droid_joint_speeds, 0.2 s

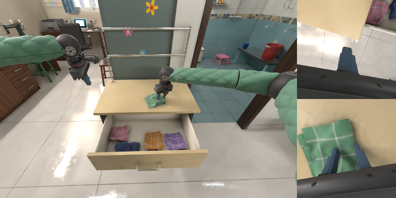R joints 86 37 -97 100 -103 72 -135, 823 -87 821, 18 9 -98, 35 -94 -2, 36. L joints 116 63 -111 120 89 -78 -32, 708 328 1013, 24 1 -97, -97 -3 -24, 0. Torso joints 591. Base. Head 0 39. Camera 149 2 1361, 77 0 -64, 0 -100 0

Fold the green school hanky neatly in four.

[0.00, 0.00, 0.00, 0.00, 0.00, 0.00, 0.00, 0.67, 0.00, 0.00, 0.00, 0.00, 0.00, 0.00, 0.00, 1.00, 0.000, 0.000, 0.000, 0.00, 0.00, 0.00]
